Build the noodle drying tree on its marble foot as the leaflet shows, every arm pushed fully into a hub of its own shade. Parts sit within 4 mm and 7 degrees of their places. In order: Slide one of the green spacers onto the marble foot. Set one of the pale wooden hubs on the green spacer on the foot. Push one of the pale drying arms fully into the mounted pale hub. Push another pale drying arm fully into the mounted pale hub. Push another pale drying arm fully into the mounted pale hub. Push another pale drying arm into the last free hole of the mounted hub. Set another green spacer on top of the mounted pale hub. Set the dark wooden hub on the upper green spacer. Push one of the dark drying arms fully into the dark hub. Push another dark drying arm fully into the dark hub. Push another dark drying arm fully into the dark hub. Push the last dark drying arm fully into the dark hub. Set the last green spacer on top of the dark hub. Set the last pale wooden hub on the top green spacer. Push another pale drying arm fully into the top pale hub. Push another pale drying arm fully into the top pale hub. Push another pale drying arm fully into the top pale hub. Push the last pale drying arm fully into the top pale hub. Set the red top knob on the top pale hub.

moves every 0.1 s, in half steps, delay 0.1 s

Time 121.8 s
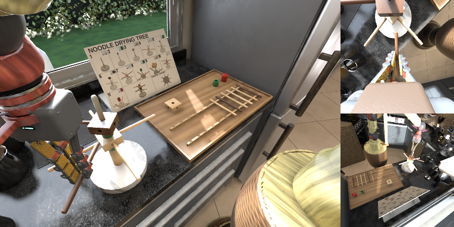C542 R452581295501600500600499491009e548467292

R496494533500502503500
R502494527
R503498514
R501498504
hold
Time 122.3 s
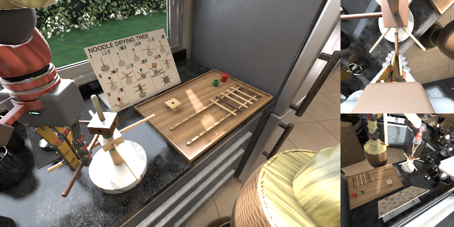C542 R451581301500600500599500490009e547468295

hold
hold
hold
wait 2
R504498501
R507498504500498500500
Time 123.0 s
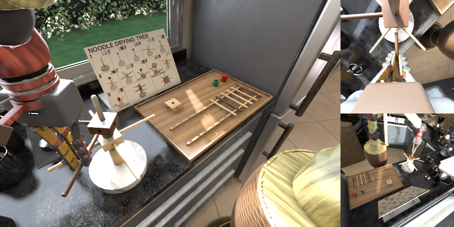C542 R451581301500600500599500490009e546468295

R509496508
R507496510
R507496510
R506496508
R503496506
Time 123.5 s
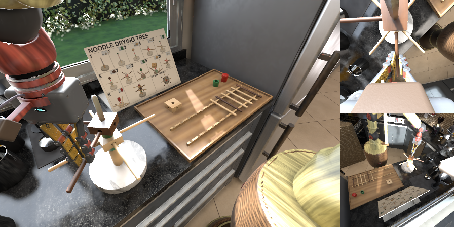C542 R452581303500600500600500491009e547468295

R503496506
R503496506
R504496507
R504496510
R503496500
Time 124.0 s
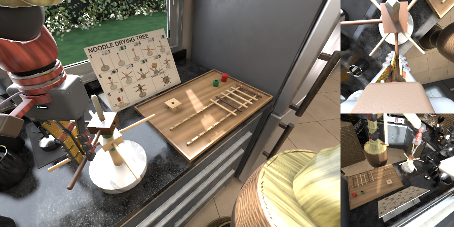C542 R452581304500600499600500491009e547468296

hold
R504498499
hold
hold
hold
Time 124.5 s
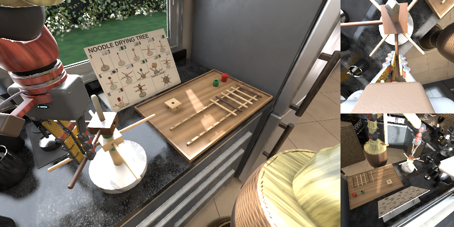C542 R452581305500600500600500491009e547468296

hold
hold
R503496503
R504496507
R504496510
R504496510
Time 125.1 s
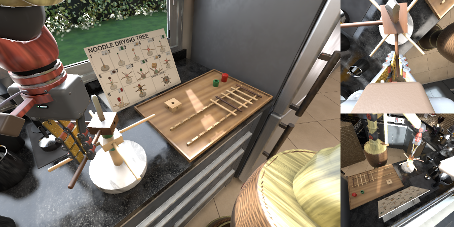C542 R452581305500600500600500491009e547468296

R504496510
R506496508
R504496507
R504496504
R504496507
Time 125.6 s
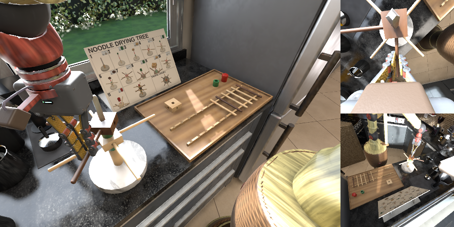C542 R452581308500600500600500491009e547468297

R504498507
hold
hold
hold
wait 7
R503496503
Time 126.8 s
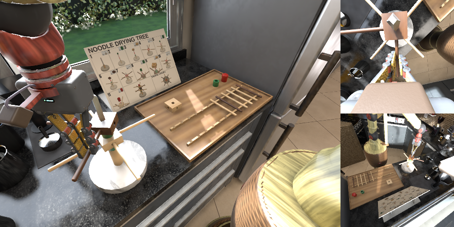C542 R452581309500600500600500491009e547468297

hold
R501496501
hold
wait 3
R503498500501498501513
hold
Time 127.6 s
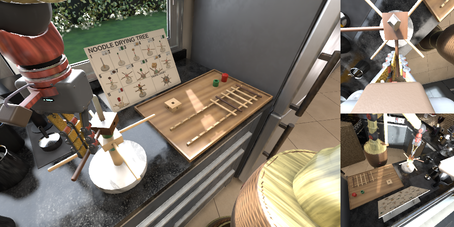C542 R452581309500600500600500491009e547468297

hold
hold
hold
hold
hold
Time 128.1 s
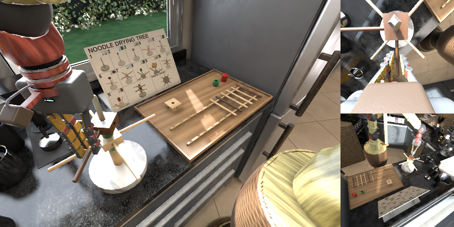C542 R452581309500600500600500491021e547468297

hold
hold
hold
R503472500
R507446501
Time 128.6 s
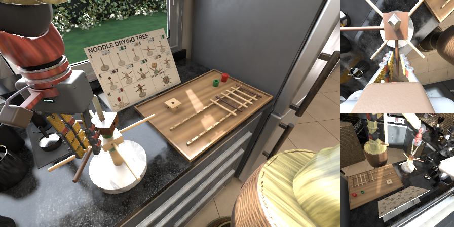C542 R452581309500600500600500492022e547468297

R517434505500498500500
R534444514500496497506
R561464529500492497500
R587486545499486496500
R611502560500482494500
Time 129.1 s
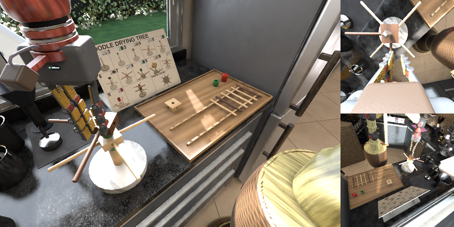C542 R460569313501600500600499496022e556464297

R621508570501482493500
R623516574501480493500
R619522579503480491500
R613530584503480491500
R609536589503480491500
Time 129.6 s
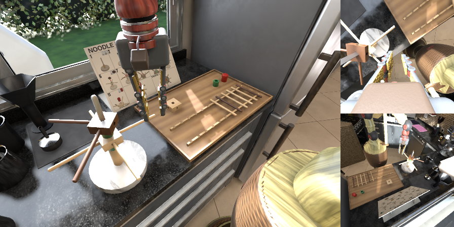C542 R491573333505600501599495514028e574460298

R605542593503480491500
R602544596503480491500
R599548596503480491500
R598548597504478493500
R599550596504478493500
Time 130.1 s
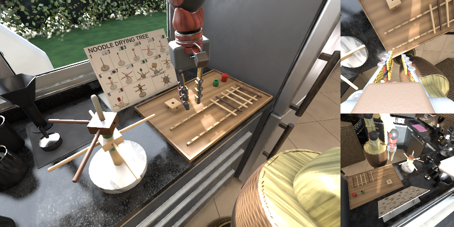C542 R516585357511599502594489531028e579460301

R598548597506480491500
R596550596506480491500
R596550596507480493500
R598550597506480494500
R598550597506480494500
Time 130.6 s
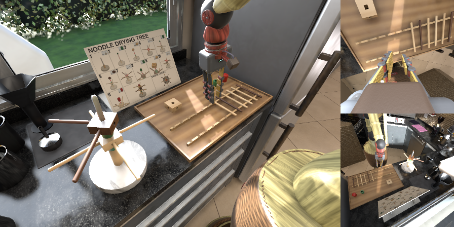C542 R541598383515599508587484547028e578463311

R595550594507480493500
R589550589507480493500
R572552572506484494500
R552552553504490496500
R532546531506494497500
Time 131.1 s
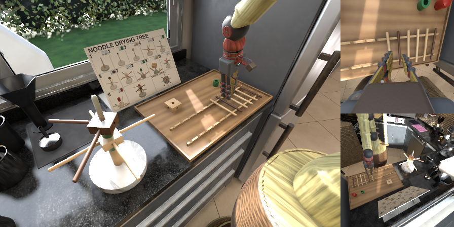C542 R562612405517598512577479560028e578469327

R516538515504496499500
R506522503
hold
R500498500
hold
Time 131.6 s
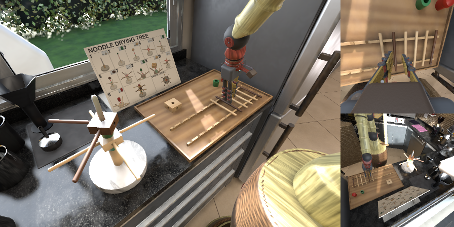C542 R565619408517597514576477561028e577473334

hold
hold
R500498497
hold
R500498497
hold
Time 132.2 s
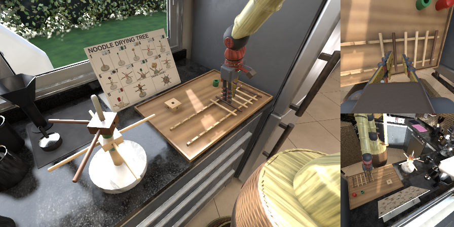C542 R565620408517597515576477561028e577473334

hold
R501518499500498500500
R501538499
R501542499
R500530500
R501514499
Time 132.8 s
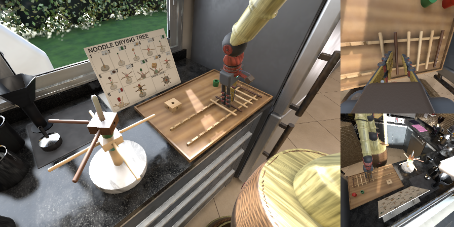C542 R565626408518597514575477562028e576476338

hold
hold
R501496499500500500472
hold
hold
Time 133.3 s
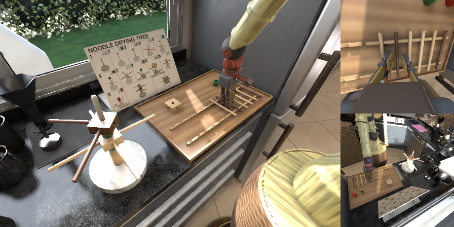C542 R565628408518597515575477562028e575477340

hold
hold
hold
hold
hold
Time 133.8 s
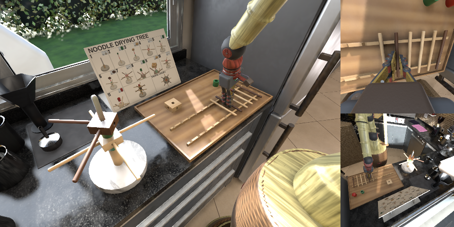C542 R565628408518597514575477562009e575477340

hold
hold
R500472497
R499446496
R487424488500496500500
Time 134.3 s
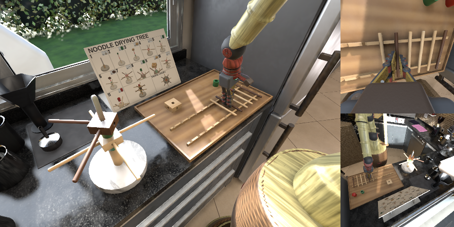C542 R565627408518597514575477562008e576476338

R471418469499492501500
R442428447497486503500
R420444428494480506500
R405456414492474506500
R399458408492472506500
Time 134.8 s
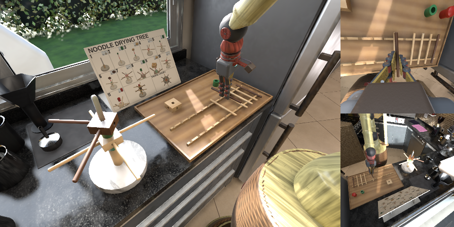C542 R554609398514598515569479569008e578467322

R396458406492472506500
R395458407490474507500
R398458407490474507500
R398460407490472507500
R398458407489472506500
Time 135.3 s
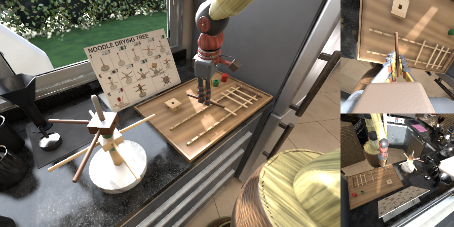C542 R527598374507599512551486585008e577462308

R399458406490472504500
R402458403490472504500
R406458398490472504500
R416458394487472504500
R429462395489474503500
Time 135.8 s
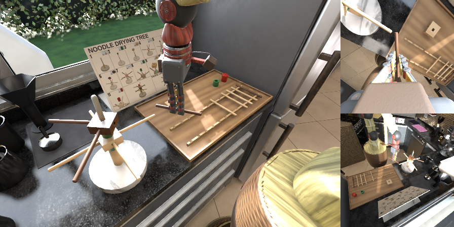C542 R501588349502600507528493596008e575460301

R452470409492478503500
R469478426492484503500
R474486452494490503500
R470492476
R467496494497498500500
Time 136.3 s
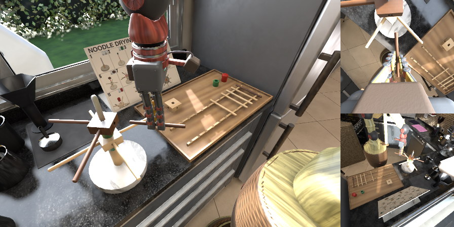C542 R489581328500600501511499599008e574460298

R470498499
R483498500
hold
hold
hold
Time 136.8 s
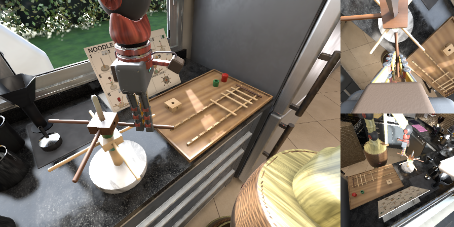C542 R482581327500600500510500599008e569460299

hold
hold
hold
hold
hold
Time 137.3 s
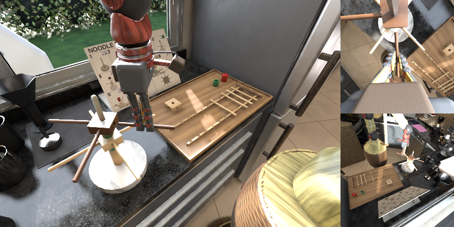C542 R482581327500600500511500599008e569461299

hold
hold
R506496500
hold
hold
hold
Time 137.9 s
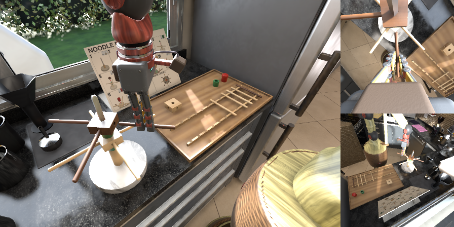C542 R483581327500600500511500599008e570460299

R500496500
R497496500500498500500
R494496500
R492496500
R493496502
R497496500
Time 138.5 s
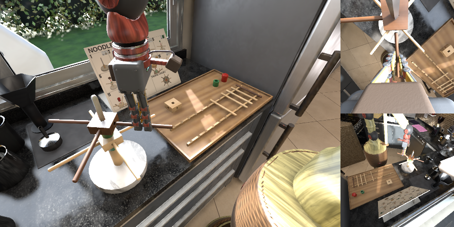C542 R480581327500600500510500600008e568461299

R499496499
R499496499
R497496500
R496496501
R493496502
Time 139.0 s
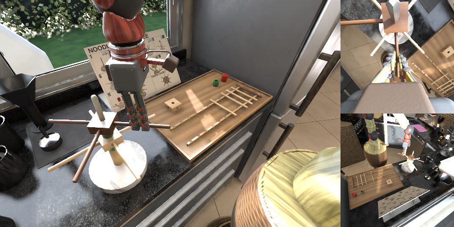C542 R479581328500600500510500600008e567461300

R490496502
R492498500
R494498500
R496496501
R496494501
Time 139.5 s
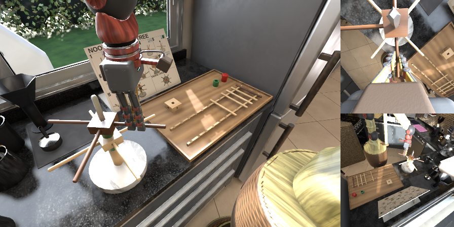C542 R476581328500600500510500600008e565462300

R497496500
R497496500
R497496500
hold
hold
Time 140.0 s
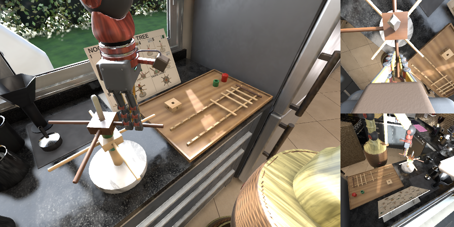C542 R475581328500600500509500600008e563462301

hold
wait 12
R501496499
hold
hold
hold
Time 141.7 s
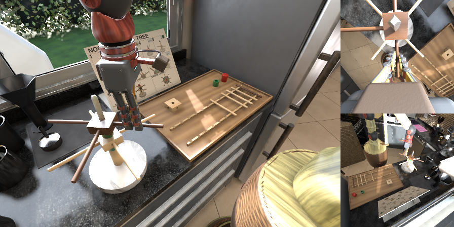C542 R475581328500600500510500600008e563462301

hold
hold
hold
R501496499501500501513
hold
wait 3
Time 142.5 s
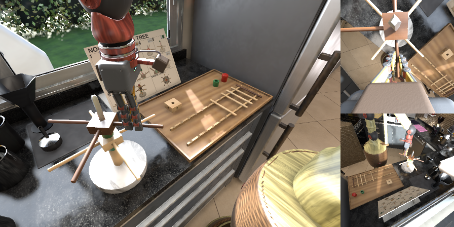C542 R475581328500600500510500600009e563462300

hold
R506498500
hold
hold
hold
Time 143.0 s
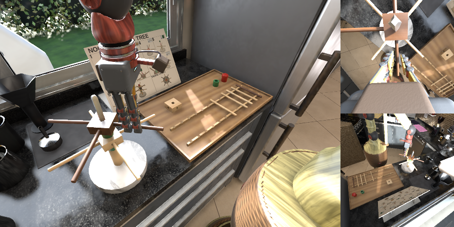C542 R475581328500600500510500600022e563462300

R504472499
R506450500
R513440507
R526452517500504500506
R543476536501508499500
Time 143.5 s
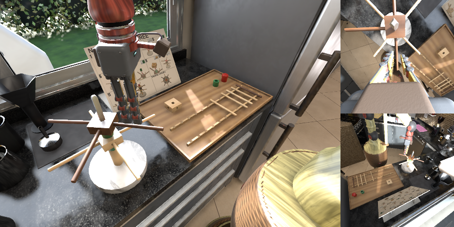C542 R476572329500600500510500600022e567460299

R565504554503512500500
R586524572504514499500
R599528582507516498500
R606532586507518498500
R606532586507520498500
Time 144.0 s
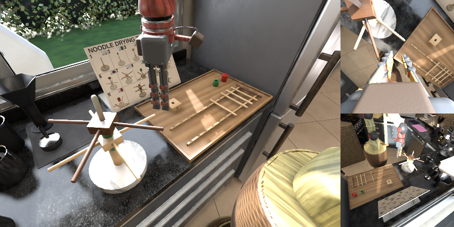C542 R495576346500600503522497597028e577459299

R606534589506520497500
R606534589507518496500
R606534589507518496500
R606534586507520496500
R606534589508520497500
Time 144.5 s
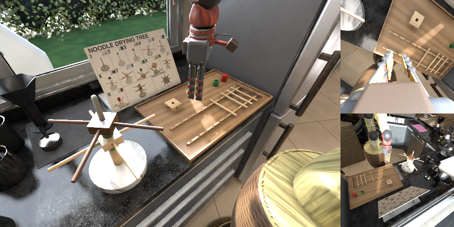C542 R522585369503600507538493592028e582459301

R606534589508518497500
R608532587507518496500
R608534587507520493500
R606534589507520493500
R605534590507520496500
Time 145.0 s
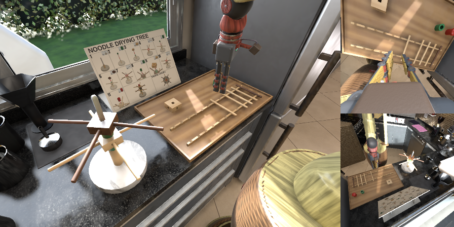C542 R549595393507599510554487583028e583461311

R606534589507518496500
R608534587508518494500
R606534586507520493500
R605534587507520493500
R602534587506518494500
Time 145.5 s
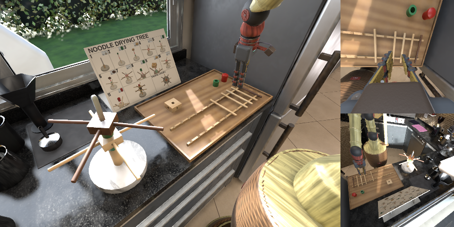C542 R577604416512598513567483572028e585467328

R596536582507516496500
R579538565506514494500
R557540547506510494500
R532540528504506496500
R514536511
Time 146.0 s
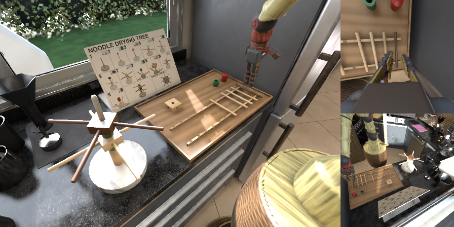C542 R597615434517598514575478563028e590476346

R503522503
R499506499503500500500
hold
hold
hold
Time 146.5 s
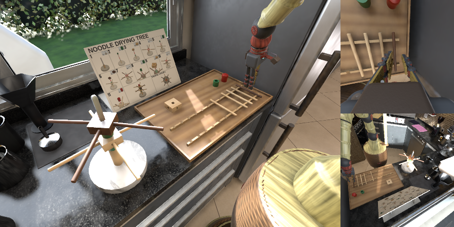C542 R598619435517597515575477562028e590479350

hold
hold
R496496496
R496496496
hold
hold
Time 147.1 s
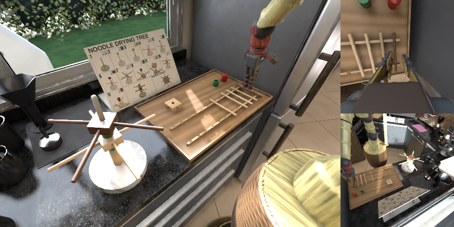C542 R597619435517597515575477562028e590479350

R499512499
R499526499500502500500
R499532499
R499528499
R500522497
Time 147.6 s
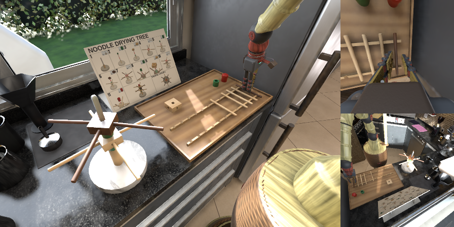C542 R597625435517597514576477561028e590481353

R500516497
R500506497
hold
hold
R500496497500500500472
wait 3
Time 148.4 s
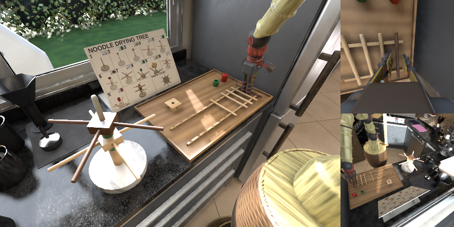C542 R597629435517597514576477561028e590483355

hold
hold
hold
hold
hold
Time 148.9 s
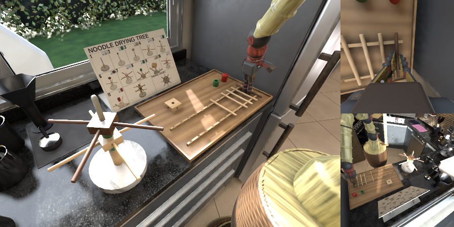C542 R597629435517597514576477561009e590483355

hold
hold
hold
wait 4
R499472496
R497448494
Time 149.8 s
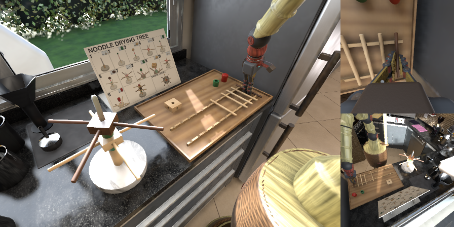C542 R597628435517597514575477562008e590483355

R487426490500494500500
R471424481499486501500
R443434467499472501500
R417452453497460503500
R399466441494452503500
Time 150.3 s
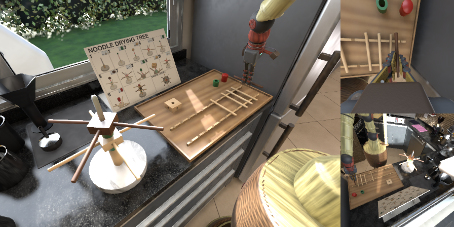C542 R589612430515598517566478572008e588474343

R391470437494448503500
R387472436493444504500
R386472434493444504500
R386472434493444504500
R387472436493444502500
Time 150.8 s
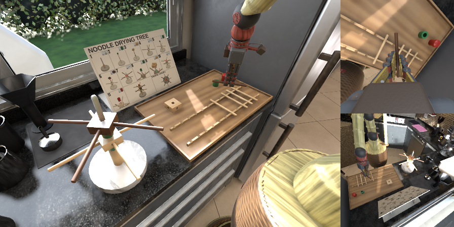C542 R560604414505598517525482595008e582467329

R387470436493444502500
R388472434493446502500
R387472436493444502500
R387472436493444502500
R387470436493444502500
